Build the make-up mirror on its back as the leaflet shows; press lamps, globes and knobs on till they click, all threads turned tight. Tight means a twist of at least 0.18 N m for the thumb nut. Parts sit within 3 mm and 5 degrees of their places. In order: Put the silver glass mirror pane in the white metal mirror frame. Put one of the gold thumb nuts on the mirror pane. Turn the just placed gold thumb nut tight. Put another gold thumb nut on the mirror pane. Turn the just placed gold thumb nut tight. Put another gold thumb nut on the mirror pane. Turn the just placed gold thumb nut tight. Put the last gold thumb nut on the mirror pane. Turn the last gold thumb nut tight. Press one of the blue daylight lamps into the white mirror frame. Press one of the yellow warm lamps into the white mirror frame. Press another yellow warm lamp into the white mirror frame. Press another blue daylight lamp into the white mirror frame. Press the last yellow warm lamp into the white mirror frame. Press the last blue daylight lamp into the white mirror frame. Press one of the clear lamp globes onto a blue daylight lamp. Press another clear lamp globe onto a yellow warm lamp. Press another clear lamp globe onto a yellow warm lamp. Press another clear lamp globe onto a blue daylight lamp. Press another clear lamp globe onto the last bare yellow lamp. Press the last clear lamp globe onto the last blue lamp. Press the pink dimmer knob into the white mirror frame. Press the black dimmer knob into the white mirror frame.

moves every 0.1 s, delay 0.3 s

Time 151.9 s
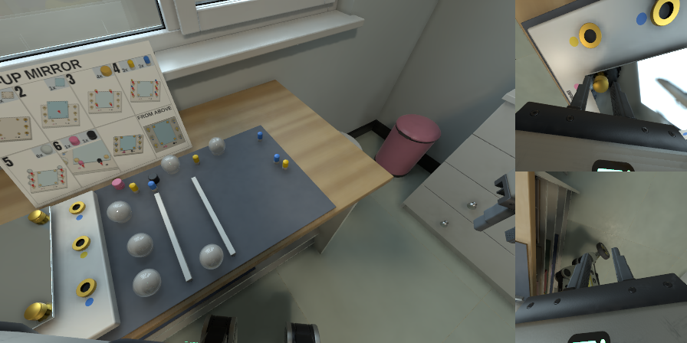C552 R602592288500600500589500455036e631530222 L371614240500600500487500599034e388502198 E505552

L500501500500445500500e500502499
L500500500500445500500
L500500500500444500500e500502499
L500500500500444500500
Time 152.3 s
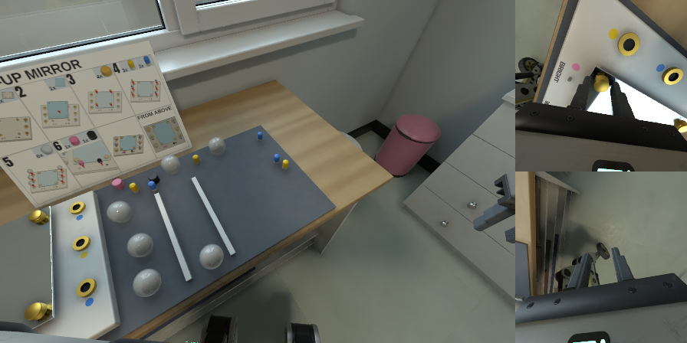C552 R602592288500600500589500455036e631530222 L371614240500600500413500549034e388503198 E505552

L500500500500445500500e501502497
L500500500500445500500
L500500500500445501500e501501498
L500500500499445500500
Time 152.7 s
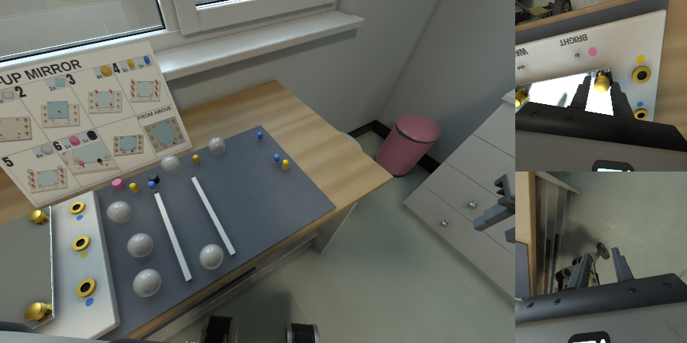C552 R602592288500600500589500455036e631530222 L371614240500600500405500469034e388503197 E505552

L500500500500444500500e500502499
L500500500500444500500
L500500500500457500500
L500500500500479500500e500502499
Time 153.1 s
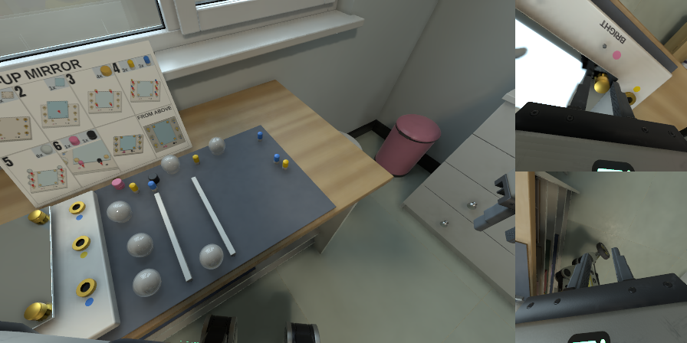C552 R602592288500600500589500455036e631530222 L371614240500600500449500414034e388503197 E505552

hold
hold
hold
L500500500500500500466
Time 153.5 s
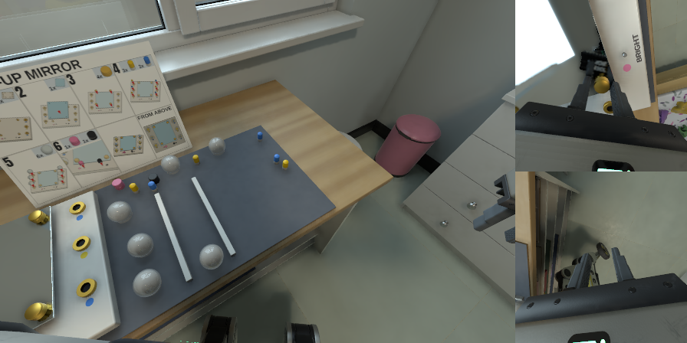C552 R602592288500600500589500455036e631530222 L371614240500600500497500400034e388504196 E505552

hold
hold
hold
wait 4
L500500501500512500500
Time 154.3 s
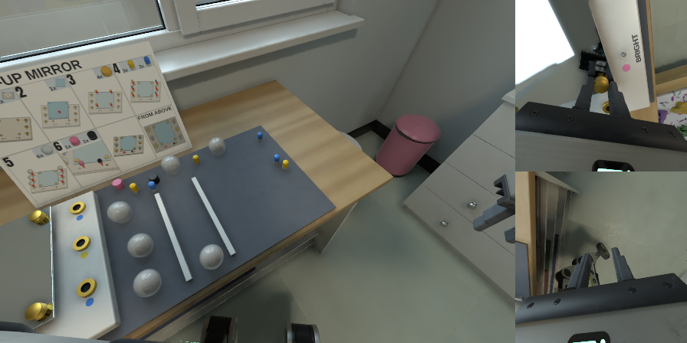C552 R602592288500600500589500455036e631530222 L371614240500600500497500400025e388504196 E505552

L500500501500532500500
L500500501500546500500e500500501
L500500501500551500500
L500500501500552500500
L500500501500552500500e499500501
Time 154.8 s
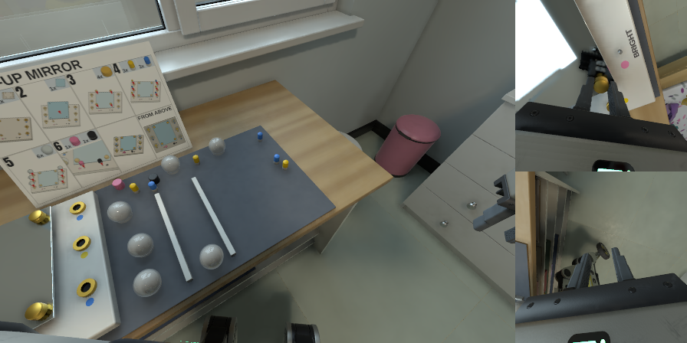C552 R602592288500600500589500455036e631530222 L371614240500600500475500403025e388504197 E505552

L500500501500552500500
L500500501500552500500e500500500
L501500501500552499500
L501500501501552499500
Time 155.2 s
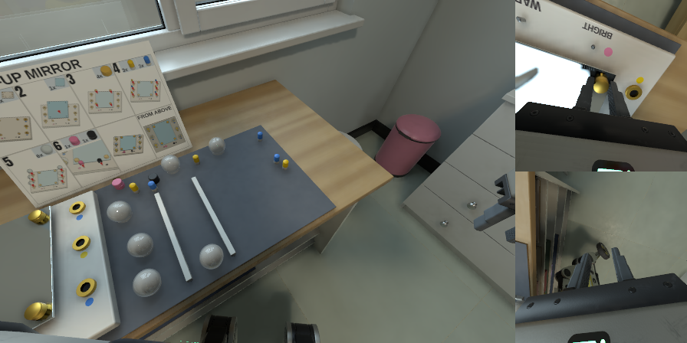C552 R602592288500600500589500455036e631530222 L371614239500600500415500447025e388503197 E505552

L501500501501552499500e500500500
L501500501500552499500
L501500501500552500500e500501500
L501500501500552499500
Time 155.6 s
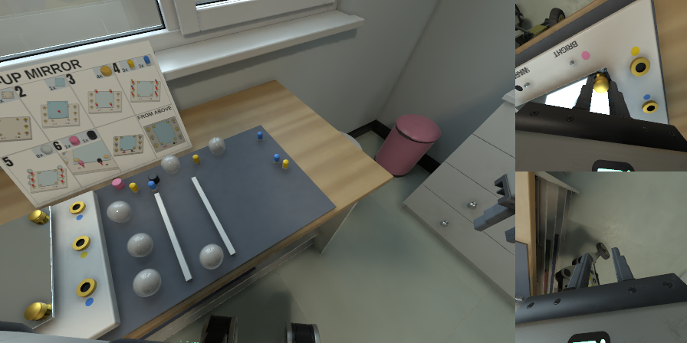C552 R602592288500600500589500455036e631530222 L371614239500600500405500530025e388502198 E505552

L501500501500548499500
L500500501500541500500e499500501
L500500500500532500500
L500500501500524500500
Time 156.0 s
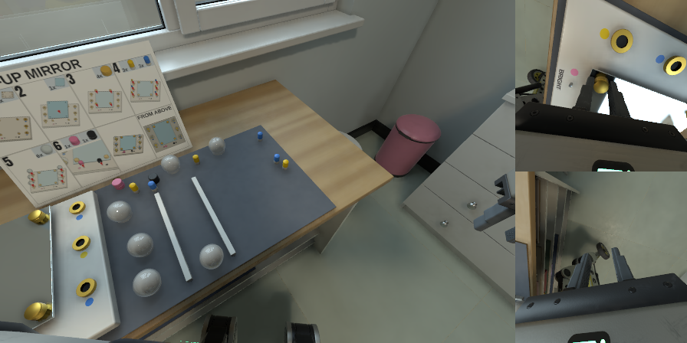C552 R602592288500600500589500455036e631530222 L371614240500600500444500583025e388502198 E505552

L499500501500515500500
L499500501500507500500
hold
hold
